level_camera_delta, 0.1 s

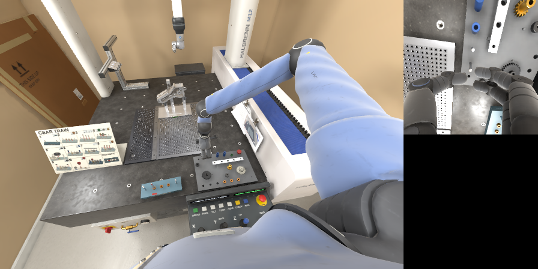R 13 793 528, 0 100 0, 23 0 -97, 12, tips 0 -18 159, 15 17 160, -15 16 160. Base. Camera 872, 0 75 66, 100 0 0

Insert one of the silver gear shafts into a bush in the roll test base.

R500505500500500500501t500500500i500500500m500500500 B500500500
